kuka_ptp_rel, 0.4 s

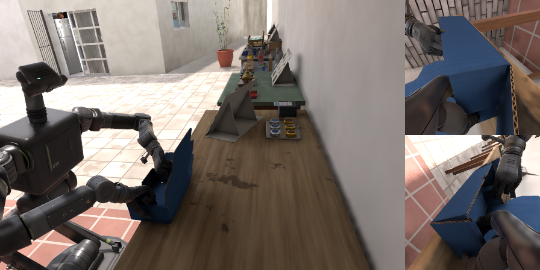R joints 89 54 -84 114 79 -43 -39, 522 -118 37, 50 1 -87, 0 100 1, 24, tips 16 30 123, 23 70 125, 6 67 124, -10 40 62, -21 40 56. L joints 65 52 -66 121 33 -37 -31, 556 106 51, 86 0 -50, -1 100 0, 0, tips 13 -39 124, 24 -51 126, 7 -51 124, -10 -43 56, -22 -42 51. Torso joints 168. Base. Camera 911 -783 664, -22 88 -42, 97 21 -8

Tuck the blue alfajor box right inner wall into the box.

R: PTP_REL {A1 0.04, A2 0.71, A3 -0.01, A4 0.16, A5 0.39, A6 -0.45, A7 -0.77}
R: GRIP(1.7)
R: SET_thumb({thumb_x 0.4, thumb_y 6.1, thumb_z -1.5})
R: SET_index({index_x 0.1, index_y -4.3, index_z -0.5})
R: SET_middle({middle_x -0.4, middle_y -4.6, middle_z -0.6})
R: SET_ring({ring_x 0.0, ring_y 1.1, ring_z -1.1})
R: SET_little({little_x -0.4, little_y 0.0, little_z -0.9})
L: PTP_REL {A1 1.11, A2 -0.06, A3 -0.26, A4 -0.20, A5 2.38, A6 -0.66, A7 -0.53}
